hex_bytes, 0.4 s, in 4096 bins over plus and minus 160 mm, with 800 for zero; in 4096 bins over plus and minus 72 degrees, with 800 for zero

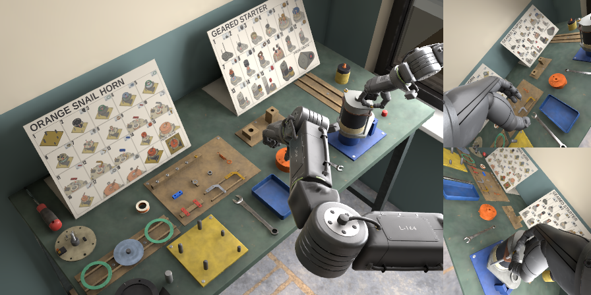R 427 982 1040, 3 100 1, -92 2 40, 0, tips 15 30 90, 17 49 92, 5 36 56, -8 33 50, -18 33 45. L 138 892 795, 0 100 0, 44 0 -90, 37, tips 13 -14 105, 20 -64 105, 6 -64 106, -8 -34 55, -18 -32 50. Base. Camera 1164, -1 74 67, 100 1 0

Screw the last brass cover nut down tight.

8078007FB7F6808B6EFFF80080080080080080080080D7ED80180C7EB7FE80E7F98008008008008008008BE800800800800800800800800800800800800800800800800800800
